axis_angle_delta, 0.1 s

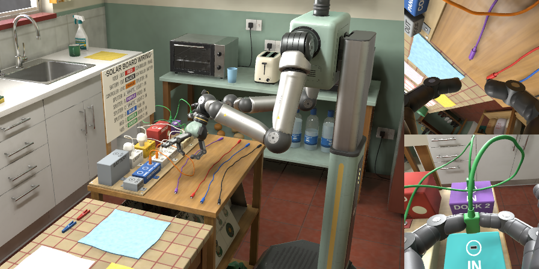R 674 -44 117, 92 7 -39, 9 -100 2, 10, tips 0 -14 128, 23 77 145, 0 14 130, -23 89 140. L 438 421 121, 13 52 -84, -72 -53 -44, 24, tips 0 23 129, 23 -103 129, 0 -19 131, -23 -103 129. Base. Camera -425 2004 947, 42 -83 -37, -89 -45 1

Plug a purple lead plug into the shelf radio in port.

right position: 0.3 0.3 -1.1; rotation: 0.44 -0.89 0.13 4.0; gripper: 0.0; thumb: 0.0 0.5 -0.3; index: 0.0 0.0 0.0; middle: 0.0 -1.0 -0.5; ring: 0.0 -0.1 0.0
left position: -0.9 1.6 0.7; rotation: 0.85 0.52 0.00 7.0; gripper: 2.0; thumb: 0.0 -0.1 -0.1; index: 0.0 0.0 0.0; middle: 0.0 0.3 -0.1; ring: 0.0 0.0 0.0
base: 0.0 0.0 0.0
